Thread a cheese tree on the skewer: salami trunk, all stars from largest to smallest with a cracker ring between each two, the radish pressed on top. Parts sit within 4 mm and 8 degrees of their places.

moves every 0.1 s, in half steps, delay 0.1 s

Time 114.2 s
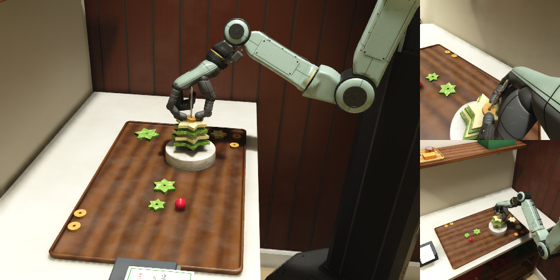C528 R494623512503596474400500492008t522536629i524574631m508552585r486549575e600597510

R501496498
R500492500t500498500i500502500
R499480508500498500500
R492468518502494501500t500497500i499504500m500500501r500500501
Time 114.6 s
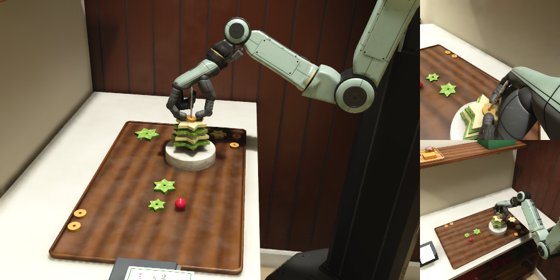C528 R494622512503596474400501492010t522534629i524576631m508552585r486549575e599597511

R472478545504488502500t500494500i499507500m500500503r500500503
R453498569504484502500t500491502i499510500m500500503r500499503
R442524573504484500500t499489503i499511501m500500503r500499503
R437544564506486501500t497490507i498511506
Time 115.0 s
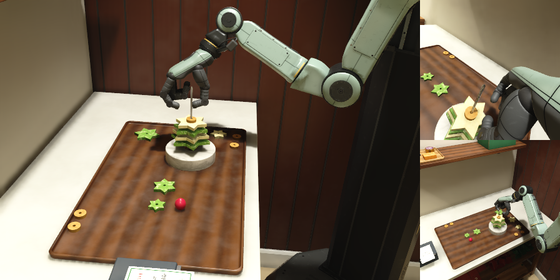C528 R487619523504597476402500482023t522526630i523585631m508552588r487548578e587593518

R438558554508488501500t498495504r500500501
R440562544507490503500t499498503
R443560536506490502500t500499501
R447556532504490502500
